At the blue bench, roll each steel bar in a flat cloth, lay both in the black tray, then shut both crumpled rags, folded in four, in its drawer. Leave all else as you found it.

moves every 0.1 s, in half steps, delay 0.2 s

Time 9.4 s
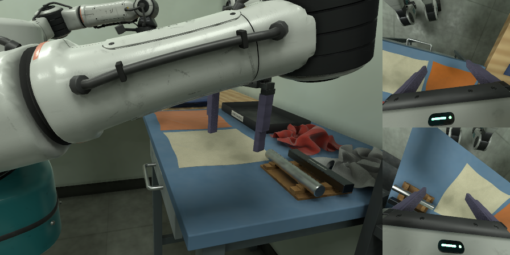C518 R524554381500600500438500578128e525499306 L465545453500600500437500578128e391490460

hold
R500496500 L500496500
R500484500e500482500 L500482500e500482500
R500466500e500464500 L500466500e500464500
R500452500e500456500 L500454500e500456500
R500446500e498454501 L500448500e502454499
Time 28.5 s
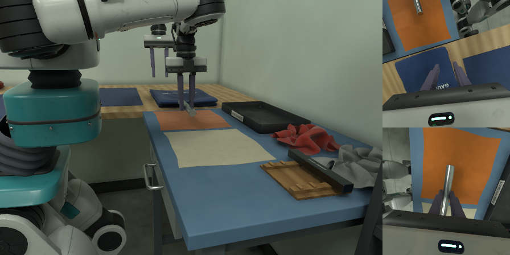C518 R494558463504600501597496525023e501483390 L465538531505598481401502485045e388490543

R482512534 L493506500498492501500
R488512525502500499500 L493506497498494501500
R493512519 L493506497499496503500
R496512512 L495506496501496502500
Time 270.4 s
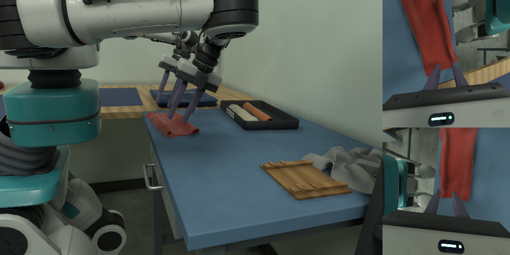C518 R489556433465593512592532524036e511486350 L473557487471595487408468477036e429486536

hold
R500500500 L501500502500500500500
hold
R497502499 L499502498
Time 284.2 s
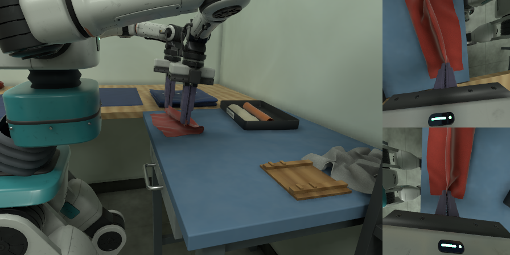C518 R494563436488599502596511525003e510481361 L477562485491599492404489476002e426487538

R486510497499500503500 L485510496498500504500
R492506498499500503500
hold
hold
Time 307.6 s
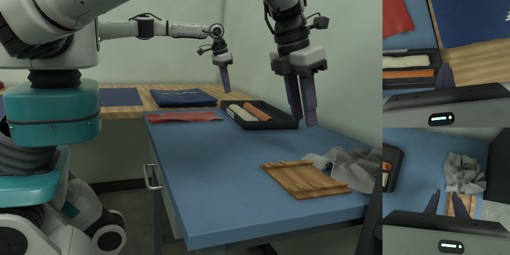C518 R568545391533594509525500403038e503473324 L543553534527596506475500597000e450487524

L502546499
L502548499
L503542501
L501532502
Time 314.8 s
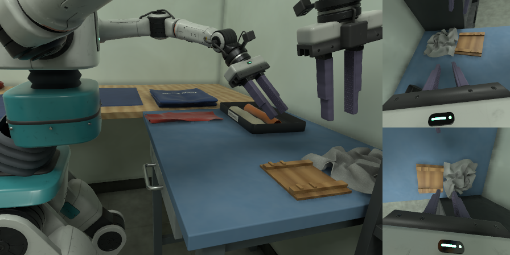C518 R571534365525597507595474516038e497475311 L561547409556568453425518436037e470488493

R499500498497494499500 L518518466483488504500
R501500497497494499500 L516518467486490505500
R501500497500494500500 L514514471488492503500
R501500497500496500500 L512514475488492503500
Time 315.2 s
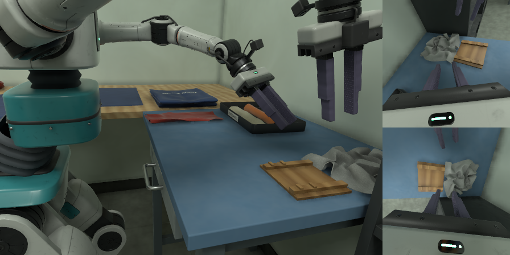C518 R571534364525597506594474521038e497475311 L565552402558564450431507428040e473493487

L510510479489492502500
R500500500498496501500 L508508483491494501500
L505504489
R500500500500500500500
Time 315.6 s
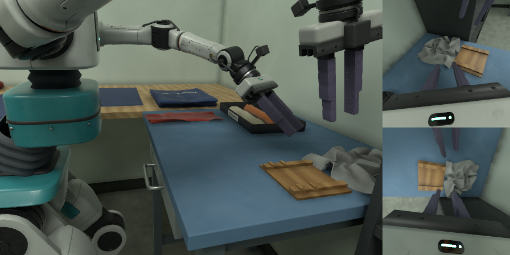C518 R571534364525597507594474524038e497475311 L567554397560561448435500424040e474497483

hold
hold
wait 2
L509506496499502498496
L519514489498506497491
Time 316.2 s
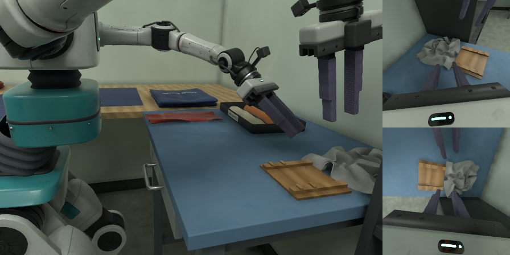C518 R571534364525597507594474524038e497475311 L568554396560561448435500424040e474497482

L527520482495510496500
L531518482494510494497
L528520484496508493500
L523520484497506495500
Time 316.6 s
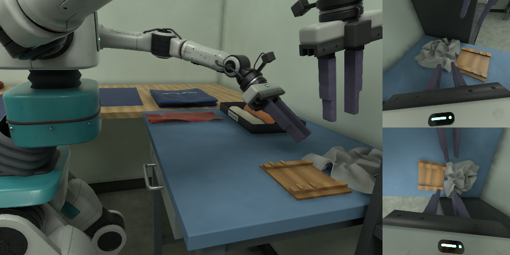C518 R571534364525597507594474524038e497475311 L573558393558558443430499428028e474506477

L517520486498504497500
L511520488
L509520489499500498500
L509518492499500498500
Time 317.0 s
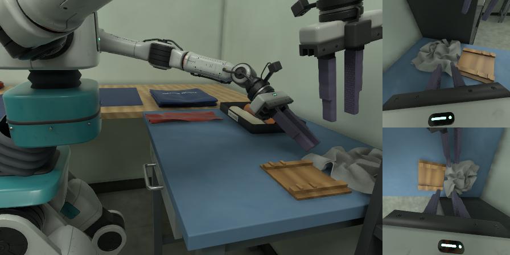C518 R571534364525597507594474524038e497475311 L577562390557556440428500431028e474513469

L507516493499502498500
L504512495
hold
L502502499
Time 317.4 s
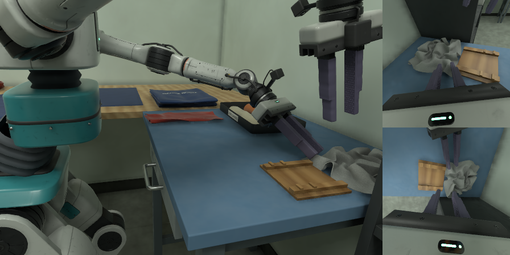C518 R571534364525597507594474524038e497475311 L578566388557554439427500432028e473516464

hold
hold
L500500500500500500493
hold
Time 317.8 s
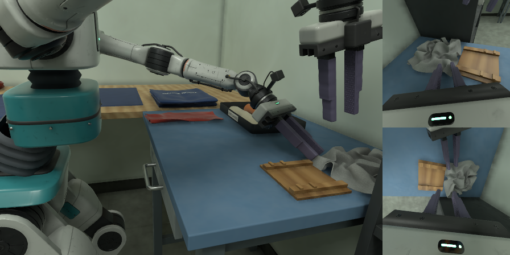C518 R571534364525597507594474524038e497475311 L578566388557554439427500432028e473517463

hold
L500502500
L500502500500500500495
hold
hold
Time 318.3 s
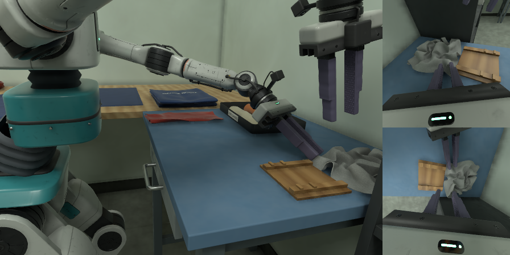C518 R571534364525597507594474524038e497475311 L578566389557555439427500432016e473517463

hold
L500502500500500500494
hold
hold
hold
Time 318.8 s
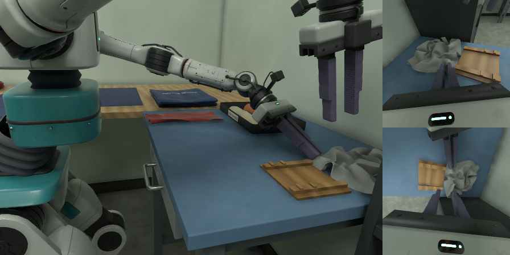C518 R571534364525597507594474524038e497475311 L578566388557554439427500432010e473517463

L500500500500500500497
hold
L500502500500500500504
hold
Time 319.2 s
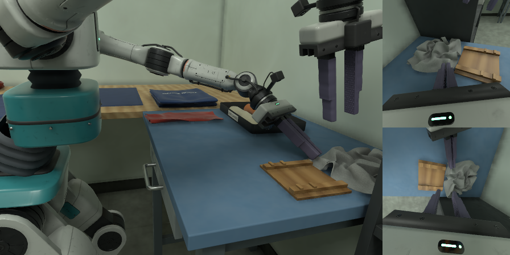C518 R571534364525597507594474524038e497475311 L578566388557554439427500432004e473517463

hold
L500500500500500500495
hold
hold
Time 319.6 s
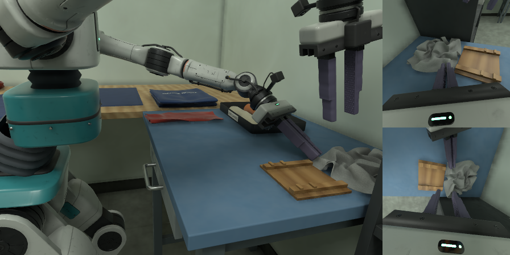C518 R571534364525597507594474524038e497475311 L578567388557554439427500432006e473517463

hold
hold
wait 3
L499498506
L496494512501498502500
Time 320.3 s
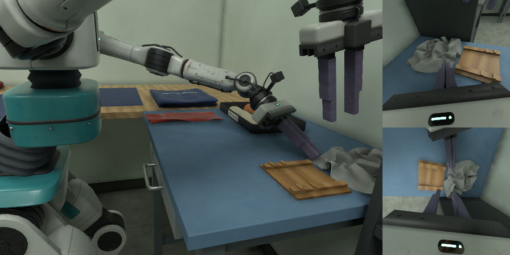C518 R571534364525597507594474524038e497475311 L578567388557554439427500432002e473517463

L495490518504498502500
L495488521504498502500
L495488521503500505500
L492490524503500505500
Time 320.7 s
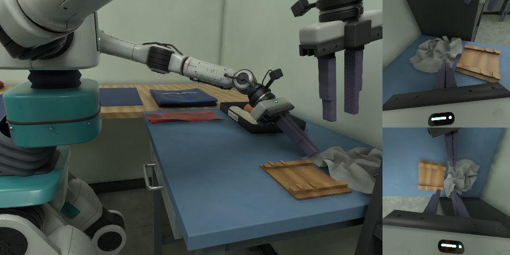C518 R571534364525597507594474524038e497475311 L577565392558556441428500431002e474515468

L492490527504498507500
L490492531506498506500
L489490534507500507500
L486492536508500509500
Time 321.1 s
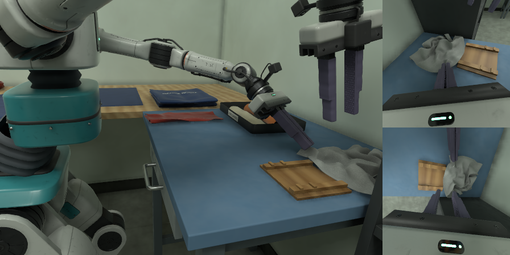C518 R571534364525597507594474524038e497475311 L576563398556561443429500430002e474511474

L485492539508500509500
L485492542508502509500
L485492542509502510500
L484494540509500510500
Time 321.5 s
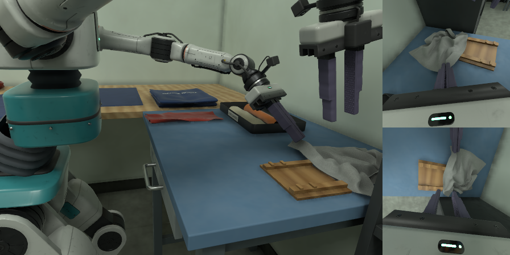C518 R571534364525597507594474524038e497475311 L572561406552567447429500430002e474506481

L485496542509500510500
L481496544509500510500
L481494547511500509500
L479496548511500509500
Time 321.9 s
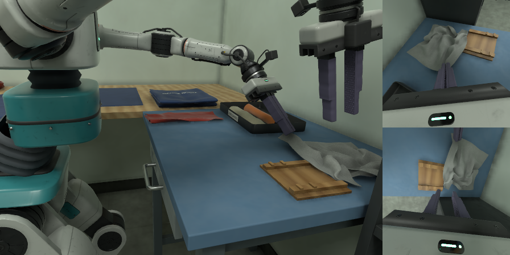C518 R571534364525597507594474524038e497475311 L569559415546574452429499430002e473502486

L478498546508500509500
L479498541508502509500
L485498534507502507500
L488498525506500506500
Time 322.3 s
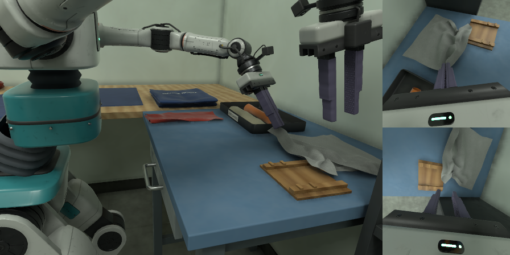C518 R571534364525597507594474524038e497475311 L564559425541580457428500430002e471498491

L493500514
L498500504501500502500
L500500500
hold
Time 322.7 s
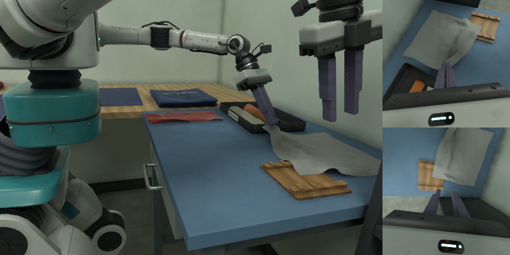C518 R571534364525597507594474524038e497475311 L563558429539583460428500430002e471497493

hold
hold
R494518509503498505500
R489536519506498513497e511506512
R488548525507498517500
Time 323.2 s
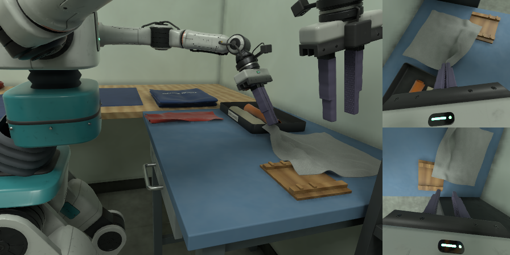C518 R571535364523597508594475525038e498476311 L563558429539583460428500430002e471497493

R487552528508498519500
R486554526509498520500
R487552523510498518500
R491550518507498514500
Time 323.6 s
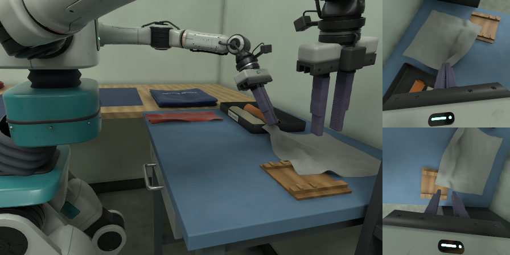C518 R568547370509599513596488525035e502480316 L563559429539583460428500430002e471497493

R493548514506500513497
R495544513505500511500
R496542512504500509500
R497534509503500508500
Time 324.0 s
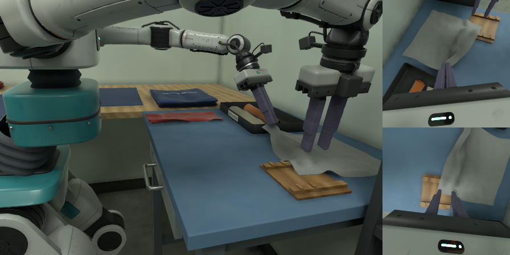C518 R566557373499598518597497525032e505485320 L563558429539583460428500430002e471497493

R497526507502500506500
R499514503
hold
R500500500
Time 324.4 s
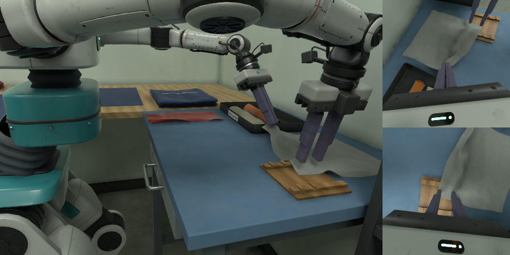C518 R566563375494598520597501525032e506488322 L563558429539583460428500430002e471497493

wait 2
R499506498
R499514498
R500518500
R500520500
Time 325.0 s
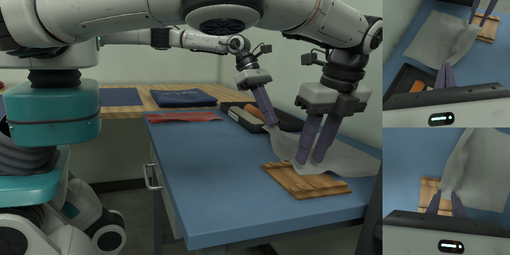C518 R565564375494598520597501525032e506489322 L563558429539583460428500430002e471497493

R500518500
R500514500
hold
hold
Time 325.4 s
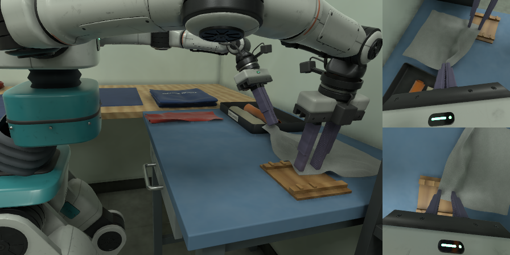C518 R565568375494598520597501525032e506491322 L563558429539583460428500430002e471497493

hold
hold
R500504500
R500504500501500502496
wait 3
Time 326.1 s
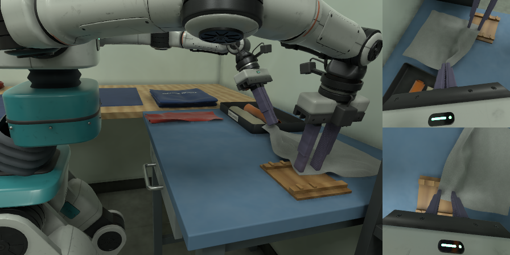C518 R565568375494598520597501525032e506491322 L563558429539583460428500430002e471497493

hold
hold
R500504500500500500496
R502504499
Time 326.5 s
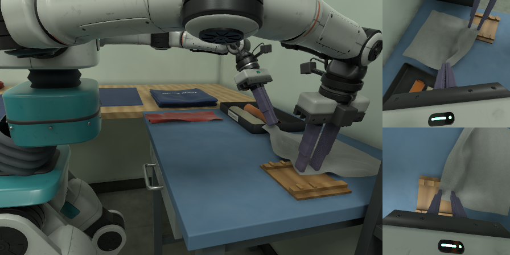C518 R566568375494598520597501525028e506491322 L563558429539583460428500430002e471497493

hold
hold
R500504500500500500497
hold
R502504499
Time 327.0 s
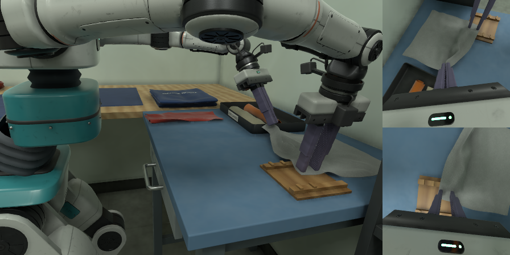C518 R566568375494598520597500525021e506491322 L563558429539583459428500430002e471497493

R502504499500500500496
hold
R500504500498500501496
hold
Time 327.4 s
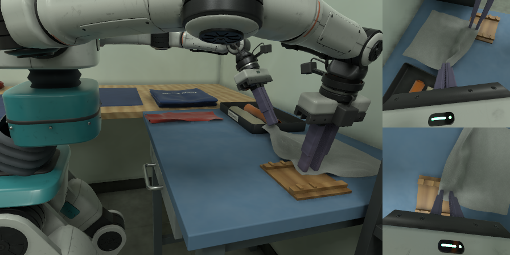C518 R566568375495598520597500525018e506491322 L563558429539583459428500430002e471497493

R503504501
hold
R500504500500500500496
R500504500
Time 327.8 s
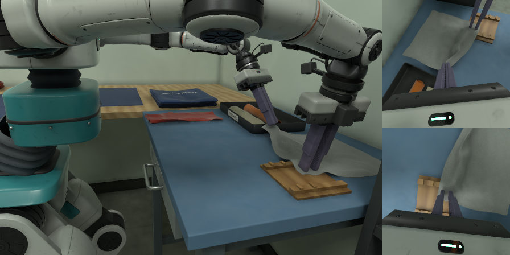C518 R566568375494598520597501525014e507491323 L563558429539583460428500430002e471497493

hold
hold
R500504500501498502497
R500504500501498502506
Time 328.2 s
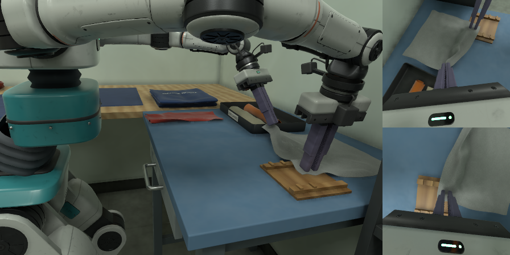C518 R566568375494598520597500525010e507491323 L563558429539583459428500430002e471497493

R502504499500500500500
hold
R502504499500500500497
R502504499500500500497
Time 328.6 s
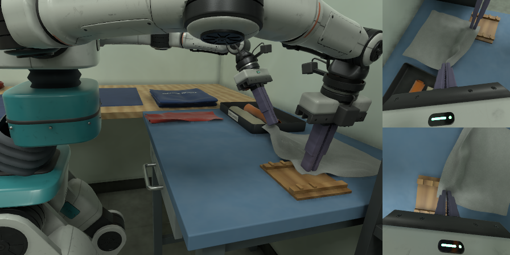C518 R567568375494598520597501525006e507491323 L563558429539583460428500430002e471497493

hold
hold
R500504500500500500507
hold
hold
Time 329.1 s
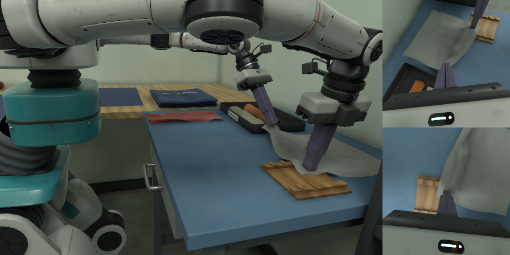C518 R567568375494598520597500526003e507491324 L563558429539583460428500430002e471497493

hold
R499504498500500500495
R502504499
hold
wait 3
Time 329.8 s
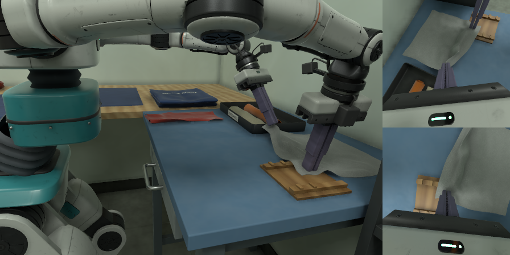C518 R567568375494598520597500526000e507491324 L563558429539583460428500430002e471497493

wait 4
R499498498497500499510
R497492499494500499514
R496488501494500499500
R494486499493500497523
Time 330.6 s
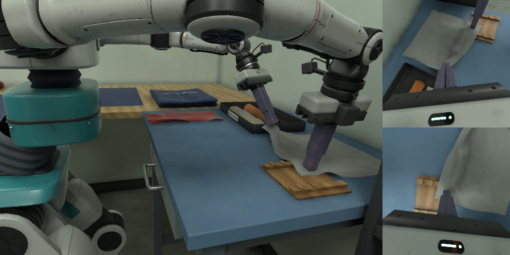C518 R567567375495598518597500526004e507490324 L563559429539583460428500430002e471497493

R489490498489500495500e495476496
R482494498488500493509
R479496497487500495500
R481498496488502496500
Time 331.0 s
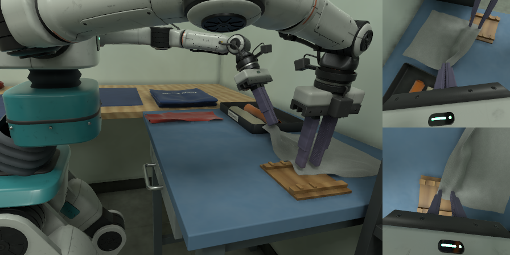C518 R564565375498599511597499526036e506486323 L563558429539583459428500430002e471497493

R487502499493500497500
R496508498496500498500
R500512500
R498514501498500501500
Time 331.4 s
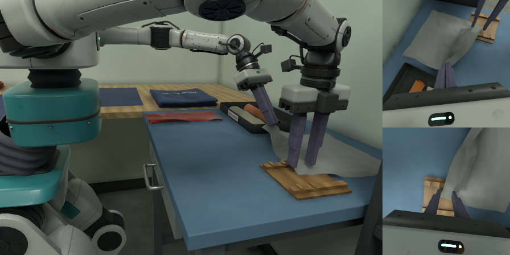C518 R561566374501600505597498525036e505485322 L563558429539583459428500430002e471497493

R500514500
R500512500
hold
hold
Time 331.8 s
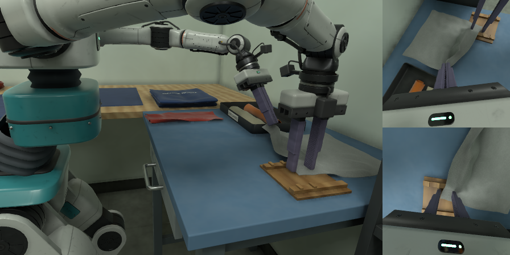C518 R562568374501600504597498525036e506486323 L563558429539583460428500430002e471497493

hold
R500504500498500501496
R503504501498500501491
R504502502
R504502502500500500487
R504502502
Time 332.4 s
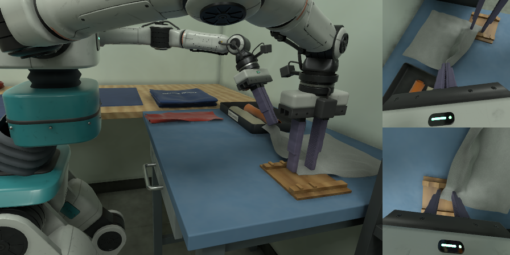C518 R562568375501600504597498525027e506486323 L563558429539583460428500430002e471497493

R504502502500500500494
R506502501
R506500501500500500496
hold
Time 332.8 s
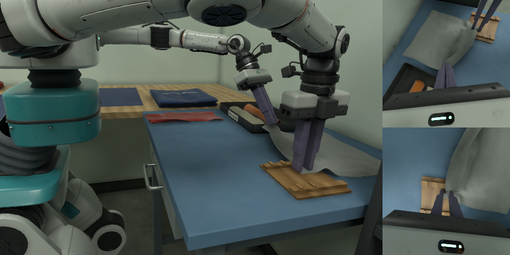C518 R563568375501600504597498525017e507486324 L563558429539583460428500430002e471497493

R504500502500500500496
R506500501
R506502501500498500497
R506500501
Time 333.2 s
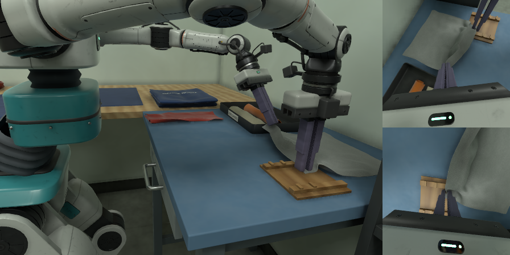C518 R564568375501600504597498525008e507486325 L563558429539583460428500430002e471497493

R506502501
R506502501
hold
R503502501
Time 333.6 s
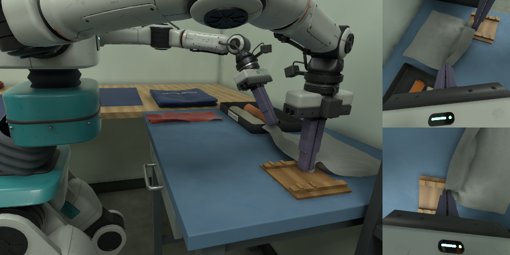C518 R565568375501600504597498526002e507487326 L563558429539583460428500430002e471497493

hold
hold
hold
hold
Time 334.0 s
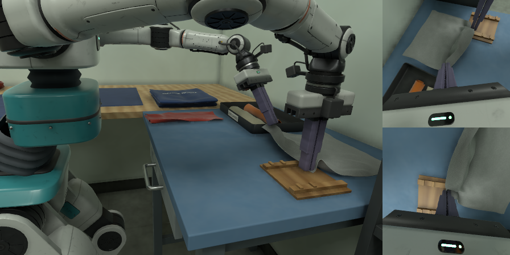C518 R565568375501600504597498526002e508487327 L563558429539583459428500430002e471497493

R498488501 L497494499
R497474499501500502500 L492488498500502500500
R494464499502502503500 L486482497500504500500
R494458499 L483478497500506500500
R493456500501500502500 L483476497500506500500
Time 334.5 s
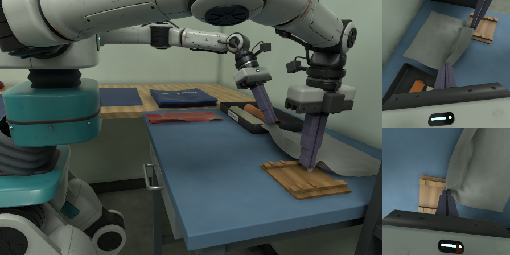C518 R565564375500600504597499525002e507485326 L561556428539583459427500431002e470495494

R492454498 L481474496500506500500
R488454496 L478472496501506502500
R483452497 L476470497501508502500
R478450496 L472468495501510502500
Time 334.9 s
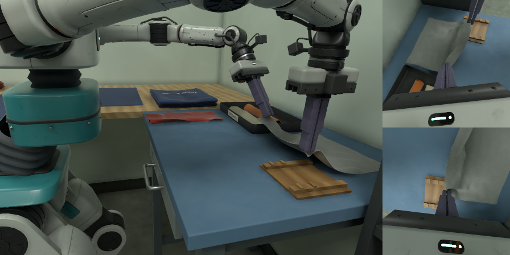C518 R563554375499600505597499525002e505481324 L557551428537583458424500435002e469492497

R472448495 L467466494501510502500
R468448492e482472481 L464464493501510502500e488474518
R466450492 L461464492501512502500e488474515
R468454492 L462464494501512502500
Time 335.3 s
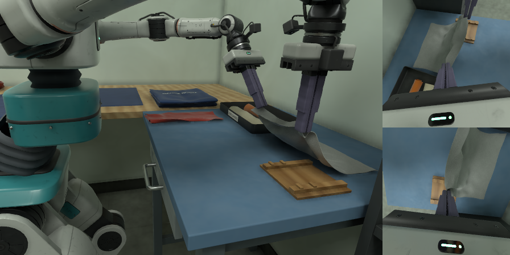C518 R557543374499600505597499525002e502476320 L550543426533583456420500440002e467488501

R467456494 L462466494498512501500
R467458494 L461468495498514501500
R466458496 L461468495501514502500
R466460496 L459468496501514502500
